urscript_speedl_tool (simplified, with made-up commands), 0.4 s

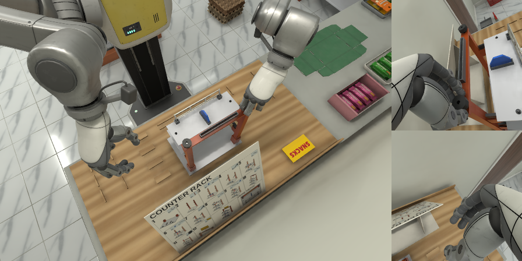R -159 457 134, 29 94 16, -39 27 -88, 37, tips 14 24 134, 26 77 136, 7 78 135, -11 43 71. L 156 570 322, 1 100 0, 56 0 83, 20, tips 16 -32 134, 26 -68 136, 6 -67 135, -11 -47 60. Base. Camera 1701, -2 92 38, 100 2 0

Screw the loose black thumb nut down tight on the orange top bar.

right: speedl(in_tool([-0.001, 0.002, 0.000, 0.00, 0.00, 0.00]), a=5)
right: rq_move(163)
right: set_thumb([0.000, 0.000, 0.000])
right: set_index([0.000, 0.000, 0.000])
right: set_middle([0.000, 0.000, 0.000])
right: set_ring([0.000, 0.000, 0.000])
left: speedl(in_tool([0.001, -0.002, -0.002, -0.01, 0.01, 1.90]), a=5)
left: rq_move(242)
left: set_thumb([-0.002, 0.001, 0.000])
left: set_index([0.000, 0.000, 0.000])
left: set_middle([0.000, 0.000, 0.000])
left: set_ring([0.000, 0.000, 0.000])
set_base([0.000, 0.000, 0.000])
